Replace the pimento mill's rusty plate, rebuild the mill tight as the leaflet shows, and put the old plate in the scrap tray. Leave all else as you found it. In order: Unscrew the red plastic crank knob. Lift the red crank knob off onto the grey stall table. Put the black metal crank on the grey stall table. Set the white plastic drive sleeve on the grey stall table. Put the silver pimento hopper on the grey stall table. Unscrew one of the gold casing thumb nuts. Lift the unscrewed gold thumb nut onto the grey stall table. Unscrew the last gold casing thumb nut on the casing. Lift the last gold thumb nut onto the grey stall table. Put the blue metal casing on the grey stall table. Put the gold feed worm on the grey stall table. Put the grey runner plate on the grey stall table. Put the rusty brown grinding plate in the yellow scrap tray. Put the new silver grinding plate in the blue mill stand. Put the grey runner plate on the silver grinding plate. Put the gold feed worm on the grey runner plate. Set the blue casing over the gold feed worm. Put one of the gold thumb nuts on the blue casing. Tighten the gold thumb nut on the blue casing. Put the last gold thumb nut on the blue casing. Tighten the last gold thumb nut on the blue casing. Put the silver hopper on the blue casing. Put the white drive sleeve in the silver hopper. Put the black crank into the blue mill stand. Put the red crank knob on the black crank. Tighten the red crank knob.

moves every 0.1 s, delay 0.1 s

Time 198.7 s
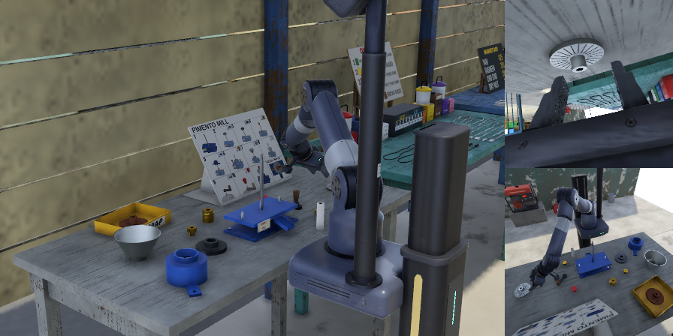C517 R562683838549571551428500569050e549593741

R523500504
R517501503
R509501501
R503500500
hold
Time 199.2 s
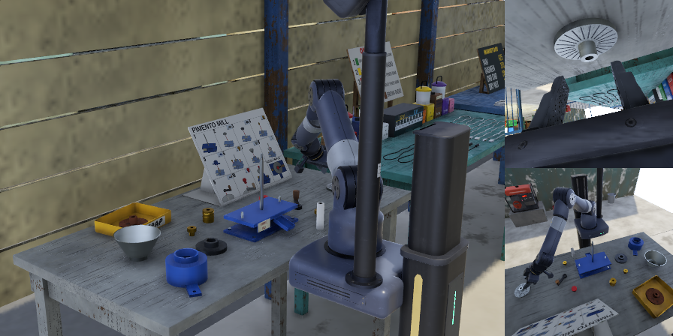C517 R571683840549571551428500569050e554593742

hold
R507511507
R514521514500501501500
R517525517
R516522516
R512518512
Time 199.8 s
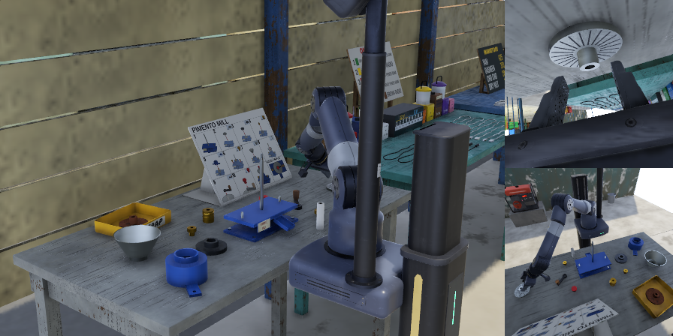C517 R576690845549571550429500570050e556601747

R508512508
hold
hold
hold
R500501500500500500460
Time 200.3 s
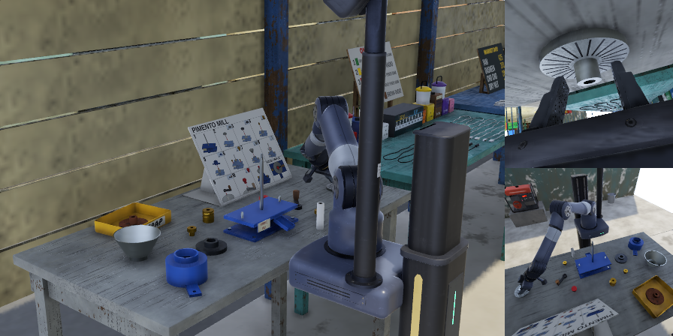C517 R580695849549571550428500570050e558607749

R500501500500500500460
R500501499500500500460
R500500499500500500462
hold
hold
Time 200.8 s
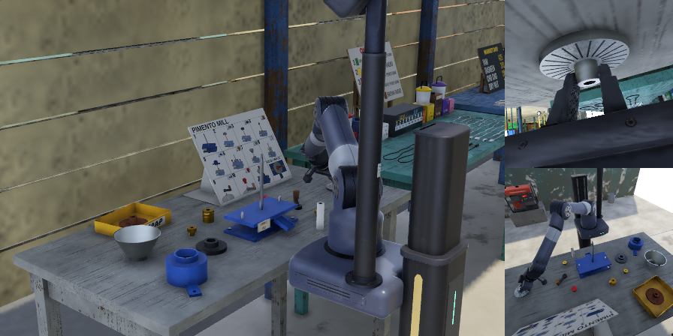C517 R579695849549571550428500570024e558607750

hold
hold
R501494500
R499487498
R493474491
R485465482501499500500
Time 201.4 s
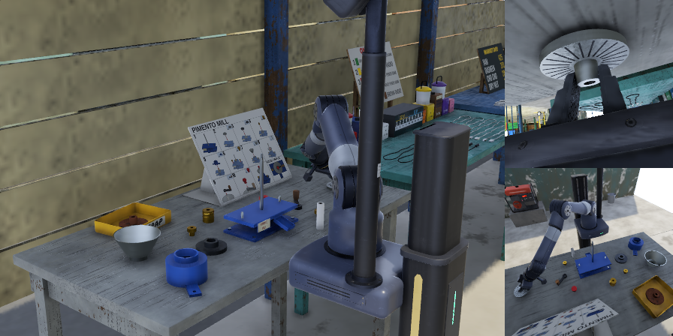C517 R579693848549571550428500570024e558606749

R479462473
R475465468500499499500
R474466466500499499500
R474465466500498500500
R473465466500498500500
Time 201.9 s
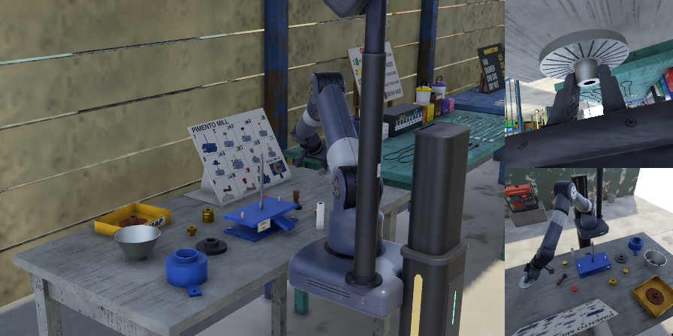C517 R568675834548571552427500568024e553585737

R473464465500498500500
R474465466500498500500
R474464466500498500500
R473464466500498500500
R474465467500498500500
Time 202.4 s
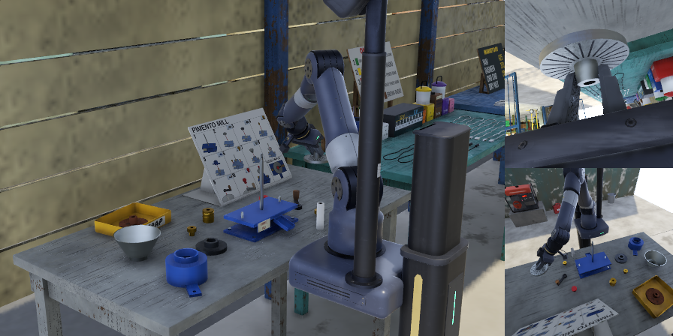C517 R554656816546571553424500565024e549567718

R473465466500498500500
R473466465500498500500
R472467465501498500500
R471468464501498500500
R471472463500498500500
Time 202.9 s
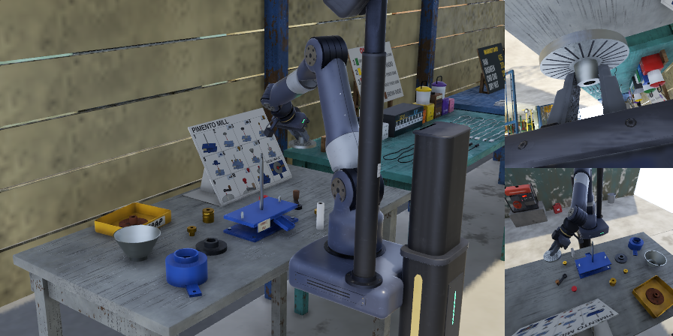C517 R540638797543571555422499562024e549556699

R470474462500498499500
R469480460500498499500
R468486459500498500500
R467494458500498500500
R467502458500498500500
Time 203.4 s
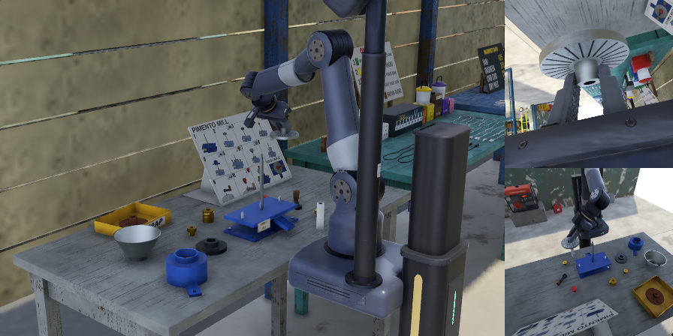C517 R523626775542571557419500559024e550551684

R469509461
R472513464
R479513472
R486509481
R493505491
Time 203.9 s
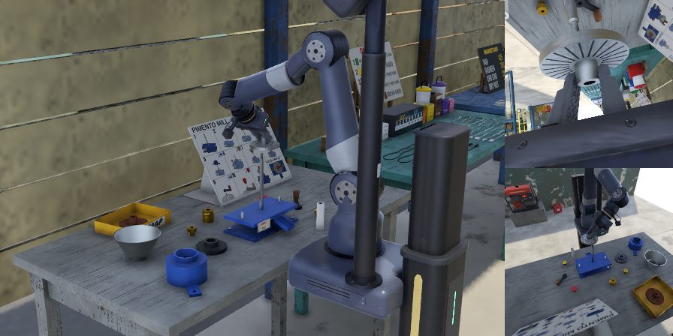C517 R508630756541571558418500558024e546551679

hold
hold
hold
R500507499500499500500
R500515499
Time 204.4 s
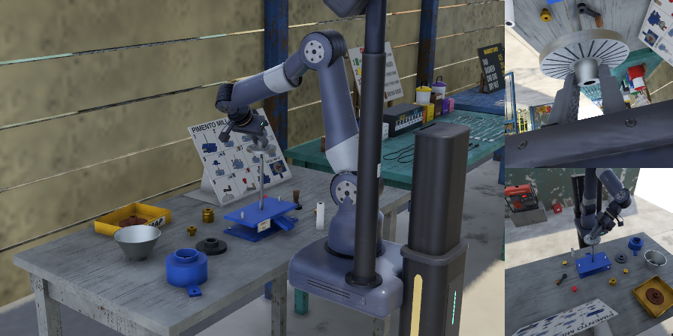C517 R506632753540571557418500558024e545551679

R500518500
R500517500
R500509500
hold
hold
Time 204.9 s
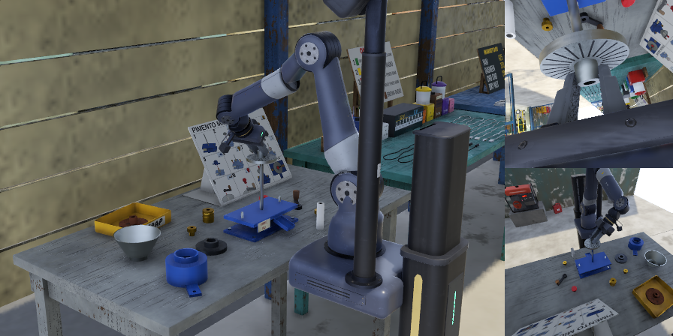C517 R506639753540571558418500557024e542552681

hold
R500508500
R500520500
R500534500
R500543499
R500549499
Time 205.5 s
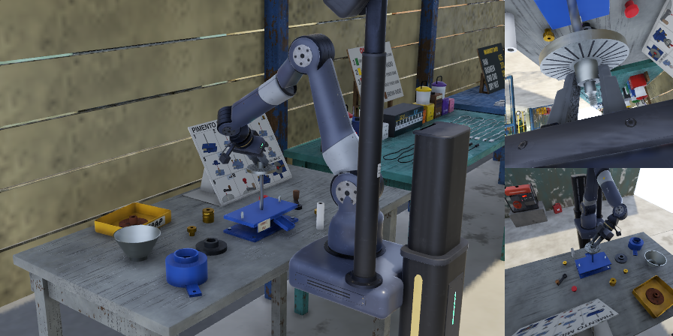C517 R506650753540571558418500557024e538554684

R500550499
R500549499
R500542499
R501532499
R501521499
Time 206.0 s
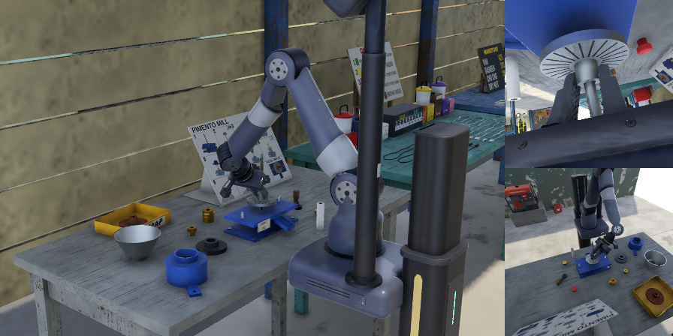C517 R506676753540571558418500557024e523564693

R501513499
R500508499
R500504500
hold
hold
R500504500500500501526
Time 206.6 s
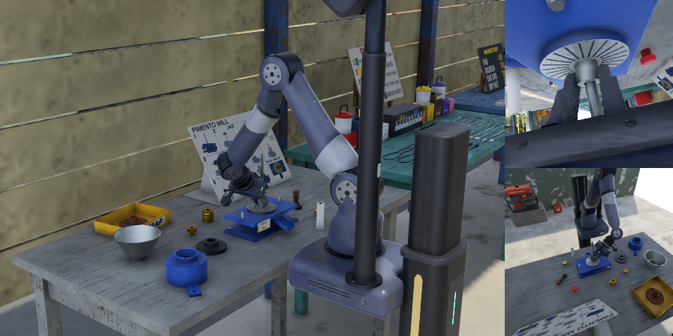C517 R506681753540571558418500557024e519568696

hold
hold
R501500500
hold
hold
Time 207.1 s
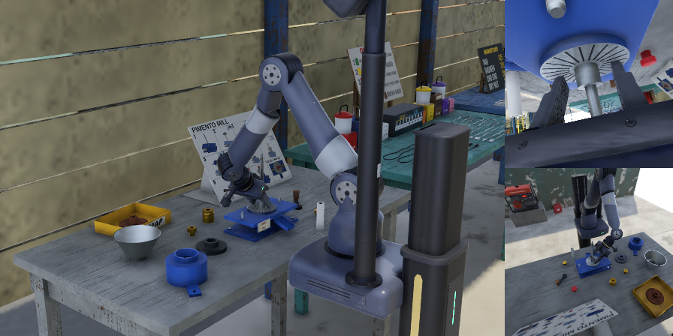C517 R506682753540571558418499557050e519568696

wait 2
R498497497
R495492493
R492485488
R488482483500500500512
R480484474
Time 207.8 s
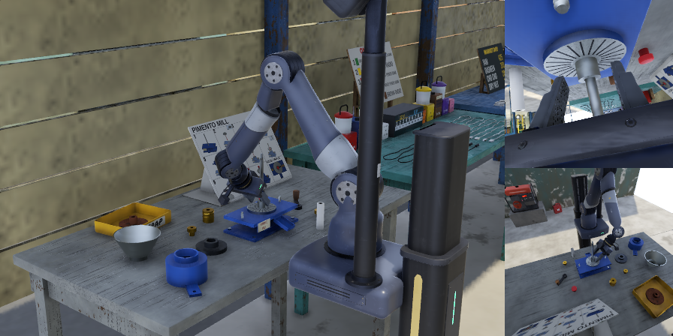C517 R504678750540571558418499557050e520566693

R472490465
R468500461
R466509459
R466514460
R466514461500499500500
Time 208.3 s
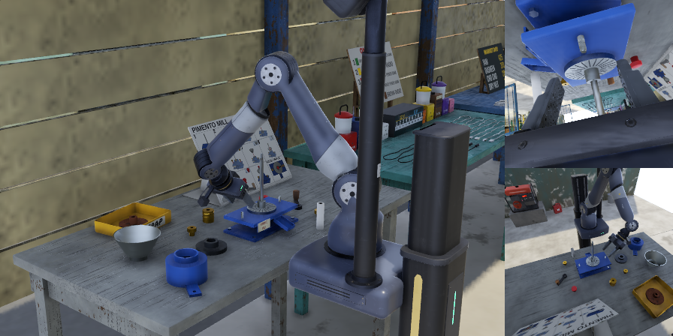C517 R489675732540571558418499557062e514566682

R466513461
R465512459
R465511460500500500500
R468509463
R475506471
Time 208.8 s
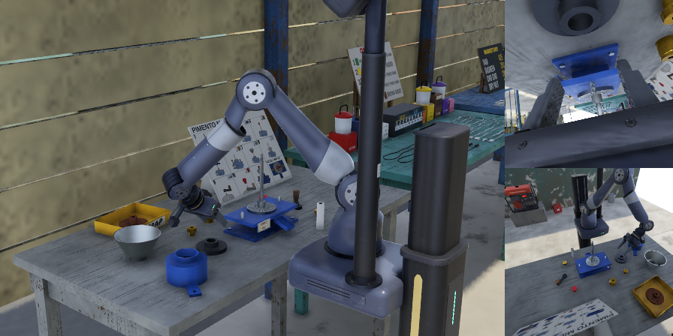C517 R470681709539571559417500556062e501576670

R483504479
R491503490
R498502498
hold
hold
